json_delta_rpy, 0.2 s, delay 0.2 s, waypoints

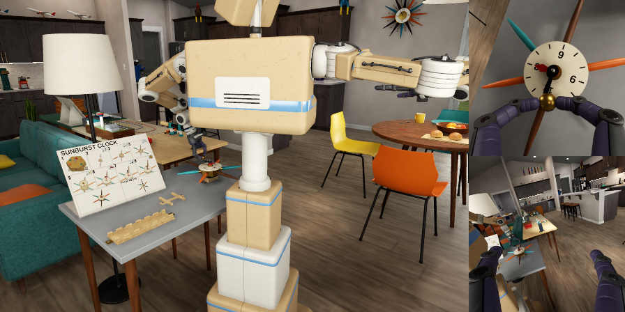R 235 -452 494, 54 83 -14, 79 -56 -27, 126, tips 0 -74 146, 0 74 147. L 307 400 121, 13 -34 -93, -99 -4 -13, 19, tips 0 19 130, 0 -17 130. Base. Camera -1069 -385 637, 87 38 -31, 40 -92 -2

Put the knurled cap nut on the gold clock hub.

{"right": {"position": {"x": 0.7, "y": 0.0, "z": -0.2}, "rotation": {"roll": 0.0, "pitch": -0.1, "yaw": 0.0}}, "left": {"position": {"x": -7.0, "y": -44.4, "z": 4.0}, "rotation": {"roll": -9.9, "pitch": 6.9, "yaw": 6.3}, "grip": 0.04, "thumb": {"thumb_x": 0.0, "thumb_y": -6.0, "thumb_z": -3.1}, "index": {"index_x": 0.0, "index_y": 8.6, "index_z": -4.2}}, "base": {"forward": 0.3, "left": 0.0, "turn_left": 0.0}}
